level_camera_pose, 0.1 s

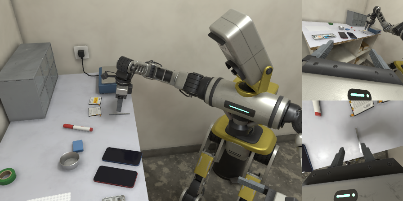R -144 669 948, -19 98 -1, -5 0 100, 50. L 240 621 439, -82 7 57, 58 2 82, 110. Camera 741, 0 56 83, 100 0 0
R464667487481598499495500600050 L560655360418507557558502582110

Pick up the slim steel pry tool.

R463669491483599499493500600050 L560656360
